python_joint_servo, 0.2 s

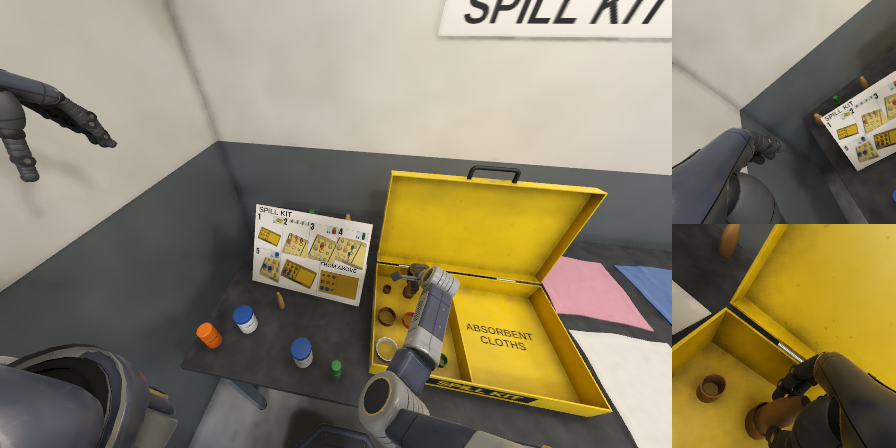R joints -45 38 72 73 -19 -51 -27, 593 -169 62, 3 0 -100, 100 0 3, 23, tips 15 27 124, 24 65 125, 6 64 125, -10 43 56, -22 41 51. L joints 87 103 -36 75 94 -108 -3, 373 487 596, 0 0 -100, -100 0 0, 96, tips 15 12 123, 21 -106 124, 4 -106 125, -13 -107 122, -28 -104 102. Torso joints 706. Base. Head 10 42. Camera 115 17 754, 73 13 -67, 18 -98 0
right.servo_j([-0.783, 0.668, 1.264, 1.268, -0.338, -0.894, -0.475])
right.gripper.move(0.023)
right.move_thumb(0.015, 0.027, 0.124)
right.move_index(0.024, 0.065, 0.125)
right.move_middle(0.006, 0.064, 0.125)
right.move_ring(-0.010, 0.043, 0.056)
right.move_little(-0.022, 0.041, 0.051)
left.servo_j([1.518, 1.801, -0.626, 1.308, 1.647, -1.891, -0.046])
left.gripper.move(0.096)
left.move_thumb(0.015, 0.012, 0.123)
left.move_index(0.021, -0.106, 0.124)
left.move_middle(0.004, -0.106, 0.125)
left.move_ring(-0.013, -0.107, 0.122)
left.move_little(-0.028, -0.104, 0.102)
torso.move(0.706)
base.move(0.000, 0.000, 0.000)
head.move(0.176, 0.735)

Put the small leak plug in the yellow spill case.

right.servo_j([-0.780, 0.662, 1.263, 1.254, -0.334, -0.879, -0.473])
right.gripper.move(0.007)
right.move_thumb(0.016, 0.036, 0.122)
right.move_index(0.023, 0.059, 0.124)
right.move_middle(0.006, 0.060, 0.124)
right.move_little(-0.021, 0.041, 0.051)
